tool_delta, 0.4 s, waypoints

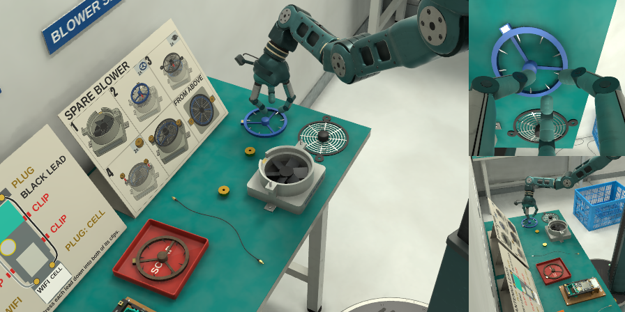R 31 1029 1224, 0 100 0, 86 0 51, 35, tips 0 -26 152, 22 13 152, -23 13 152. Camera 1076, -5 70 71, 100 7 0

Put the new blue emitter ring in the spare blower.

R499494501499500501501t500499500i500500500m499500500
